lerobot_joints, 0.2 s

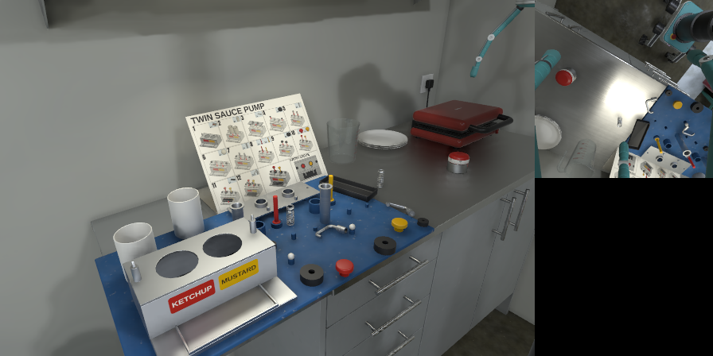R joints 8 124 0 121 -57 81 116, 324 -344 360, 0 1 -100, 0 100 1, 175, tips 0 -96 200, 83 48 200, -83 48 200. Torso joints 499. Base. Camera -54 614 525, 77 -48 -43, -55 -83 -6
{"j1.pos": 8.3, "j2.pos": 123.5, "j3.pos": 0.0, "j4.pos": 120.9, "j5.pos": -56.8, "j6.pos": 81.0, "j7.pos": 115.7, "grip.pos": 100, "thumb_x.pos": 0.0, "thumb_y.pos": -96.2, "thumb_z.pos": 199.6, "index_x.pos": 83.2, "index_y.pos": 47.9, "index_z.pos": 199.6, "middle_x.pos": -83.2, "middle_y.pos": 48.0, "middle_z.pos": 199.6, "t1.pos": 498.7, "forward.pos": 0.0, "left.pos": 0.0, "turn_left.pos": 0.0}

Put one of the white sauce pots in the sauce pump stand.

{"j1.pos": 7.6, "j2.pos": 124.2, "j3.pos": 0.8, "j4.pos": 121.2, "j5.pos": -56.4, "j6.pos": 80.6, "j7.pos": 116.2, "grip.pos": 100, "thumb_x.pos": 0.0, "thumb_y.pos": -96.2, "thumb_z.pos": 199.6, "index_x.pos": 83.2, "index_y.pos": 47.9, "index_z.pos": 199.6, "middle_x.pos": -83.2, "middle_y.pos": 48.0, "middle_z.pos": 199.6, "t1.pos": 498.7, "forward.pos": -5.7, "left.pos": 13.0, "turn_left.pos": 3.7}
